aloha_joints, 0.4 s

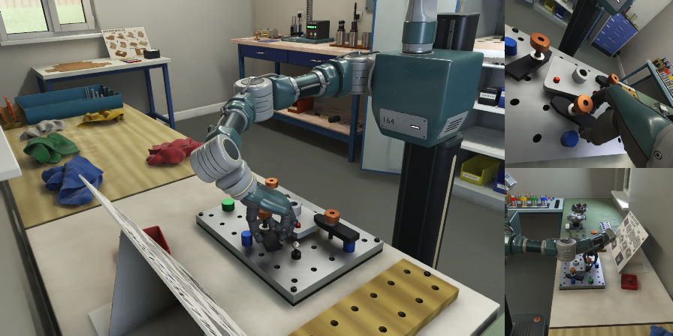R joints 86 12 -93 56 122 -100 -113, 543 12 23, 1 0 -100, -93 37 -1, 32, tips 15 24 124, 24 72 125, 6 71 125, -10 41 66, -22 39 59. Torso joints 596. Base. Camera 965 540 484, -54 -74 -41, -80 60 -4
[1.508, 0.214, -1.619, 0.975, 2.134, -1.745, -1.978, 0.34, 0.015, 0.024, 0.124, 0.024, 0.072, 0.125, 0.006, 0.071, 0.125, -0.010, 0.041, 0.066, -0.022, 0.039, 0.059, 0.596, 0.000, 0.000, 0.000]

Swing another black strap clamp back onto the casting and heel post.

[1.496, 0.212, -1.620, 0.970, 2.125, -1.738, -1.986, 0.35, 0.015, 0.022, 0.124, 0.024, 0.070, 0.125, 0.006, 0.071, 0.125, -0.010, 0.041, 0.066, -0.021, 0.039, 0.059, 0.596, 0.000, 0.000, 0.000]
